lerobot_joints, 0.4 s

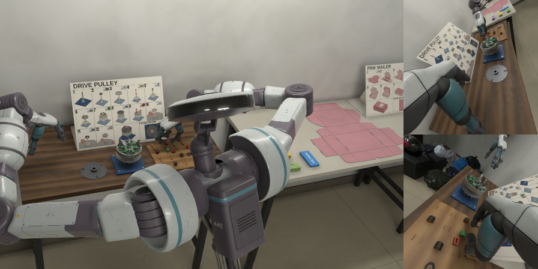R joints 121 69 -108 107 114 -44 -48, 658 -293 52, 2 2 -100, 34 94 2, 9, tips 24 38 133, 26 79 135, 9 54 93. L joints 87 43 -43 88 90 -84 -42, 784 217 152, 0 0 -100, -23 97 0, 119, tips 22 14 152, 30 -129 154, 5 -130 155. Torso joints 420. Camera -622 759 1326, 58 -57 -59, -62 -77 13
{"right_j1.pos": 120.6, "right_j2.pos": 68.9, "right_j3.pos": -108.4, "right_j4.pos": 106.5, "right_j5.pos": 113.7, "right_j6.pos": -43.6, "right_j7.pos": -47.6, "right_grip.pos": 7, "right_thumb_x.pos": 24.4, "right_thumb_y.pos": 37.7, "right_thumb_z.pos": 132.8, "right_index_x.pos": 26.4, "right_index_y.pos": 78.7, "right_index_z.pos": 135.1, "right_middle_x.pos": 8.9, "right_middle_y.pos": 54.5, "right_middle_z.pos": 92.8, "left_j1.pos": 87.0, "left_j2.pos": 42.9, "left_j3.pos": -43.4, "left_j4.pos": 87.8, "left_j5.pos": 90.3, "left_j6.pos": -84.2, "left_j7.pos": -42.3, "left_grip.pos": 100, "left_thumb_x.pos": 21.9, "left_thumb_y.pos": 13.9, "left_thumb_z.pos": 151.6, "left_index_x.pos": 30.4, "left_index_y.pos": -129.5, "left_index_z.pos": 153.7, "left_middle_x.pos": 5.3, "left_middle_y.pos": -130.2, "left_middle_z.pos": 154.8, "t1.pos": 420.4}

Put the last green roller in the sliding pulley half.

{"right_j1.pos": 119.2, "right_j2.pos": 68.5, "right_j3.pos": -108.2, "right_j4.pos": 105.9, "right_j5.pos": 114.1, "right_j6.pos": -43.1, "right_j7.pos": -49.1, "right_grip.pos": 7, "right_thumb_x.pos": 24.4, "right_thumb_y.pos": 37.3, "right_thumb_z.pos": 132.8, "right_index_x.pos": 26.3, "right_index_y.pos": 78.7, "right_index_z.pos": 135.0, "right_middle_x.pos": 8.9, "right_middle_y.pos": 54.5, "right_middle_z.pos": 92.6, "left_j1.pos": 87.0, "left_j2.pos": 42.9, "left_j3.pos": -43.4, "left_j4.pos": 87.8, "left_j5.pos": 90.4, "left_j6.pos": -84.2, "left_j7.pos": -42.3, "left_grip.pos": 100, "left_thumb_x.pos": 21.8, "left_thumb_y.pos": 14.1, "left_thumb_z.pos": 151.8, "left_index_x.pos": 30.3, "left_index_y.pos": -129.1, "left_index_z.pos": 153.7, "left_middle_x.pos": 5.3, "left_middle_y.pos": -130.0, "left_middle_z.pos": 154.7, "t1.pos": 420.4}
